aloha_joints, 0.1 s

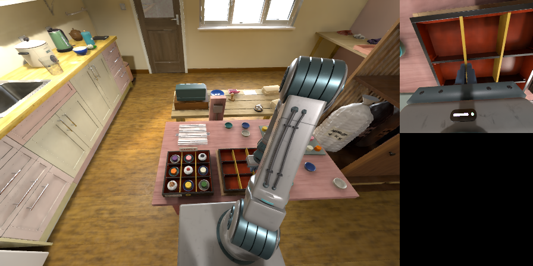R joints 25 32 -6 138 25 9 -53, 352 -166 852, 3 0 -100, 2 100 0, 3. Torso joints 561. Base. Camera 3 146 1570, 66 -4 -75, -5 -100 0
[0.437, 0.557, -0.098, 2.415, 0.429, 0.156, -0.921, 0.03, 0.561, 0.000, 0.000, 0.000]

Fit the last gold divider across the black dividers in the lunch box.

[0.408, 0.595, -0.119, 2.394, 0.425, 0.165, -0.905, 0.00, 0.561, 0.000, 0.000, 0.000]
